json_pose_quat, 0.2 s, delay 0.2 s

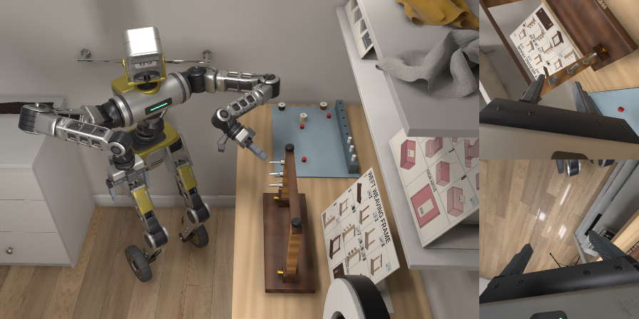R 376 -275 272, 0 0 -100, 0 100 0, 110. L 508 192 256, 83 29 -48, -56 39 -73, 54. Base. Camera 1466 -664 1437, -58 45 -68, 62 79 0
{"right": {"position": [0.376, -0.275, 0.272], "rotation": [0.000, 0.001, 1.000, 0.000], "gripper": 0.110}, "left": {"position": [0.508, 0.192, 0.256], "rotation": [0.482, -0.528, 0.680, -0.161], "gripper": 0.054}, "base": [0.000, 0.000, 0.000]}

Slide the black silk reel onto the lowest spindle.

{"left": {"position": [0.501, 0.233, 0.241], "rotation": [0.466, -0.631, 0.596, -0.171]}}
